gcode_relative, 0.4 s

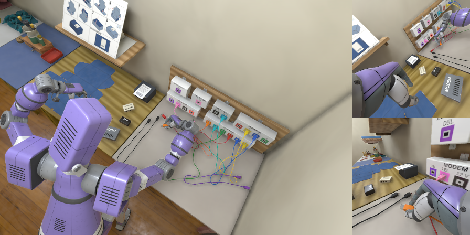R 567 -261 58, -25 56 -79, 91 41 0, 4, tips 16 34 125, 16 61 125, 7 45 64, -10 43 57. L 459 219 263, 0 -1 -100, -82 57 0, 15, tips 15 -25 124, 15 -68 125, 6 -43 75, -10 -40 67. Base. Camera -61 -382 1251, 51 5 -86, 27 -96 10

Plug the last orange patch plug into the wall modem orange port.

T1 G91 G1 X-1.2 Y-1.1 Z6.0 A-3.3 B5.6 C-5.1 S0.0
T1 M100 (thumb) 1.7 4.9 -2.4
T1 M100 (index) 1.3 -4.7 -2.1
T1 M100 (ring) 0.0 0.0 -1.1
T2 G91 G1 X0.0 Y0.0 Z0.0 A0.0 B0.0 C0.0 S15.7
